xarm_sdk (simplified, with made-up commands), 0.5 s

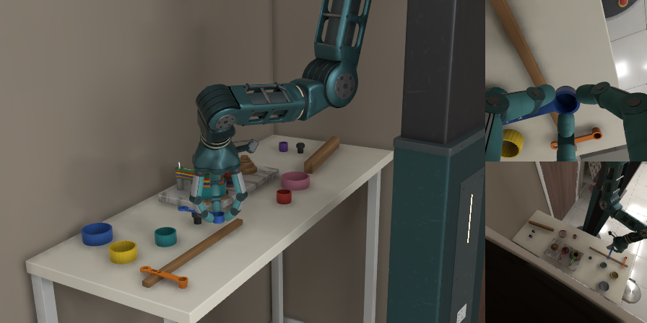R 223 281 93, 0 1 -100, -75 67 0, 25, tips 0 -22 152, 18 10 151, -18 10 152. Base. Camera -588 1151 590, 62 -72 -31, -77 -64 -3
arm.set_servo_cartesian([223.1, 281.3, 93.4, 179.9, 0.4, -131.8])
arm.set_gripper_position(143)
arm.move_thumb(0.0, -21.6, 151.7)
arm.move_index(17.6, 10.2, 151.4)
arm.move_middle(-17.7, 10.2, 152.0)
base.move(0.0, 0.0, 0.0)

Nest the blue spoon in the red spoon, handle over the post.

arm.set_servo_cartesian([307.1, 171.0, 122.5, 180.0, 0.2, -131.8])
arm.set_gripper_position(59)
arm.move_thumb(0.0, -15.0, 149.0)
arm.move_index(8.8, 4.9, 147.3)
arm.move_middle(-7.9, 4.9, 147.5)
